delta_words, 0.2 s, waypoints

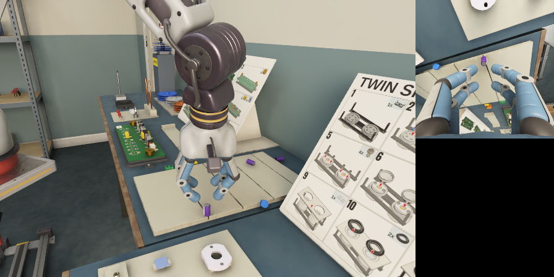R -4 275 446, -4 97 24, -99 0 -14, 23, tips 18 -20 147, 18 19 147, -18 20 147, -18 -20 147. Base. Camera 339, 0 37 93, 100 0 0

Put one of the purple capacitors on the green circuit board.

R right 1 down 13 away 3t500500500i500500500m500500500r500499500
